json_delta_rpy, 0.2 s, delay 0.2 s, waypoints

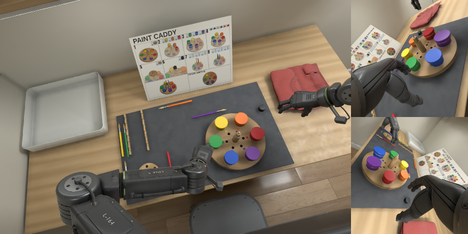R 430 -271 152, 0 1 -100, 50 87 0, 66, tips 12 0 105, 20 79 105, 5 79 105, -8 34 55, -18 33 50. L 346 79 104, -1 0 -100, -84 54 1, 67, tips 13 0 104, 20 -79 105, 5 -79 105, -8 -34 55, -18 -33 50. Base. Camera 195 154 894, 40 0 -91, -22 -97 -9

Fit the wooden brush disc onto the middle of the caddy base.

{"right": {"position": {"x": 0.1, "y": -0.2, "z": -0.2}, "rotation": {"roll": -0.3, "pitch": -0.2, "yaw": 0.3}, "middle": {"middle_x": 0.0, "middle_y": -0.2, "middle_z": 0.0}, "ring": {"ring_x": 0.0, "ring_y": 0.2, "ring_z": -0.1}, "little": {"little_x": 0.2, "little_y": 0.0, "little_z": 0.0}}, "left": {"position": {"x": 6.8, "y": 117.7, "z": -6.1}, "rotation": {"roll": 0.2, "pitch": -0.3, "yaw": 12.8}, "thumb": {"thumb_x": -0.6, "thumb_y": 0.9, "thumb_z": 0.2}, "index": {"index_x": 0.0, "index_y": -1.4, "index_z": -0.1}, "middle": {"middle_x": 0.0, "middle_y": -0.3, "middle_z": 0.0}, "ring": {"ring_x": 0.0, "ring_y": 0.0, "ring_z": 0.2}, "little": {"little_x": -0.5, "little_y": -0.2, "little_z": -0.9}}, "base": {"forward": -0.4, "left": 0.8, "turn_left": 0.0}}
